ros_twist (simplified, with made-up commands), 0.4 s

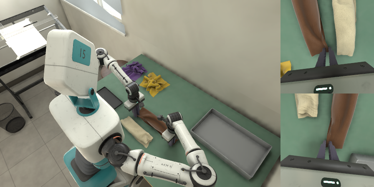R 355 -261 19, 0 1 -100, 100 1 0, 13. L 342 35 19, 0 0 -100, -100 -1 0, 13. Base. Camera -42 -532 1025, 40 52 -76, 74 -67 -7

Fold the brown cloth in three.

right_twist: {linear: {x: -0.012, y: 0.005, z: 0.030}, angular: {x: 0.00, y: 0.00, z: 0.00}}
right_gripper: {position: 0.013}
left_twist: {linear: {x: -0.009, y: -0.008, z: 0.031}, angular: {x: 0.00, y: 0.00, z: 0.00}}
left_gripper: {position: 0.013}
cmd_vel: {linear: {x: 0.000, y: 0.000}, angular: {z: 0.000}}
